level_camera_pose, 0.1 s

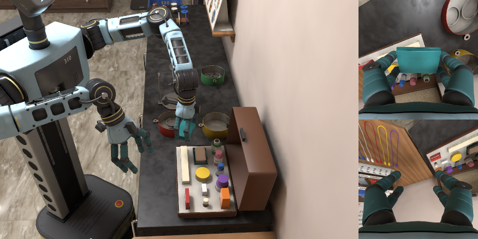R -117 717 620, 38 90 -21, 47 1 88, 66, tips 19 -41 131, 19 41 131, -19 41 131, -19 -41 132. L 27 861 890, 0 100 -1, 32 1 95, 78, tips 18 47 131, 19 -47 131, -19 -47 131, -19 47 131. Base. Camera 1013, 0 68 74, 100 0 0
R471679405538590479547501588066t500500500i500500500m500500500r500500500 L507715473500600499532501595078t500500500i500500500m500500500r500500500 B500500500

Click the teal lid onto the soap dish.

R472681402537591480547500588066t500499500r500499499 L508716470500600500532500595063t500491500i500517500m500517500r500482500 B527465539
